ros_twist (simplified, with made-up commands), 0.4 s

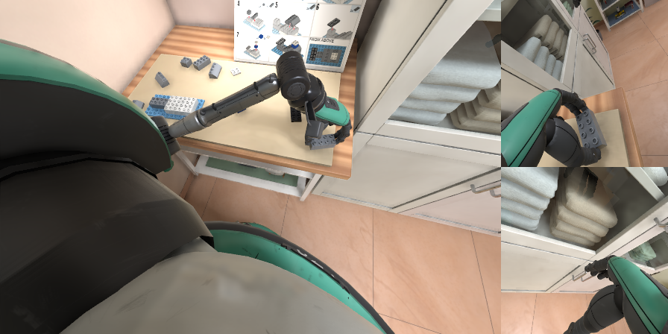R 527 -359 115, -1 0 -100, 99 -17 -1, 96, tips 15 -12 123, 21 106 124, 4 106 125, -13 107 122, -28 104 102. L 431 61 54, 0 0 -100, -65 76 0, 57, tips 15 -9 125, 24 -81 125, 6 -81 125, -10 -40 60, -21 -39 54. Base. Camera 112 39 466, 33 30 -90, 56 -82 -8

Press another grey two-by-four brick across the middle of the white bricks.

right_twist: {linear: {x: 0.000, y: 0.000, z: 0.000}, angular: {x: 0.00, y: 0.00, z: 0.00}}
right_gripper: {position: 0.096}
right_thumb: {thumb_x: 0.000, thumb_y: 0.000, thumb_z: 0.000}
right_index: {index_x: 0.000, index_y: 0.000, index_z: 0.000}
right_middle: {middle_x: 0.000, middle_y: 0.000, middle_z: 0.000}
right_ring: {ring_x: 0.000, ring_y: 0.000, ring_z: 0.000}
right_little: {little_x: 0.000, little_y: 0.000, little_z: 0.000}
left_twist: {linear: {x: -0.005, y: 0.026, z: 0.039}, angular: {x: 0.00, y: 0.00, z: 0.07}}
left_gripper: {position: 0.043}
left_thumb: {thumb_x: 0.000, thumb_y: 0.000, thumb_z: 0.000}
left_index: {index_x: 0.000, index_y: 0.000, index_z: 0.000}
left_middle: {middle_x: 0.000, middle_y: 0.000, middle_z: 0.000}
left_ring: {ring_x: -0.001, ring_y: -0.003, ring_z: -0.006}
left_little: {little_x: -0.001, little_y: -0.003, little_z: -0.003}
cmd_vel: {linear: {x: 0.000, y: 0.000}, angular: {z: 0.000}}
